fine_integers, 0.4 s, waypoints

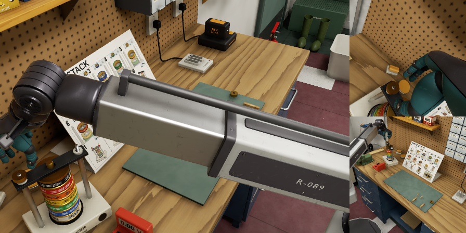R 711 351 279, -1 0 -100, 97 23 -1, 46, tips 15 17 122, 24 78 123, 6 78 123, -9 31 78, -18 33 70. Base. Camera 166 541 794, 46 -62 -64, -80 -60 0
71089,35054,27863,-19427,-24653,126,4610,1501,1708,12218,2373,7824,12313,647,7813,12304,-883,3137,7847,-1821,3262,6983,0,0,0

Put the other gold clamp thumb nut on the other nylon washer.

69490,21010,27137,-19222,-24853,101,4416,1501,1808,12218,2374,7724,12313,646,7775,12298,-882,3124,7814,-1819,3227,6947,1,-1,-1
